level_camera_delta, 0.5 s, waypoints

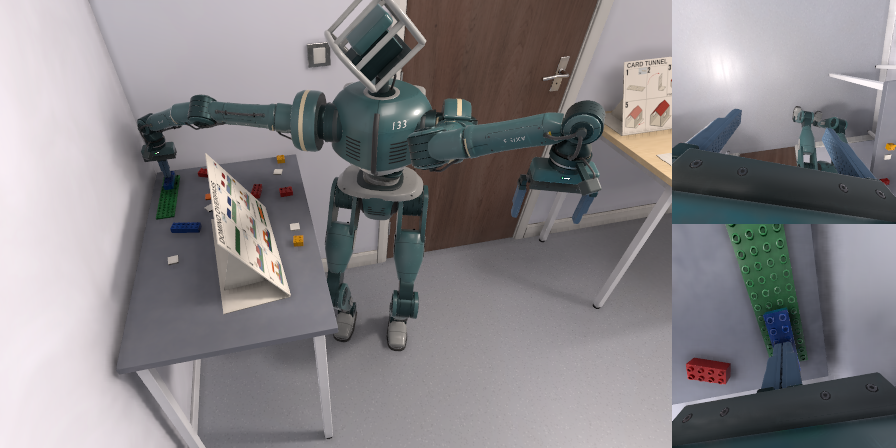R -671 896 1297, 0 100 0, -98 0 -20, 0. L 421 570 650, 0 100 0, -98 0 20, 110. Base. Camera 947, -2 67 74, 100 3 0

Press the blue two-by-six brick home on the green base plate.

R500507500499500500501 B500500500
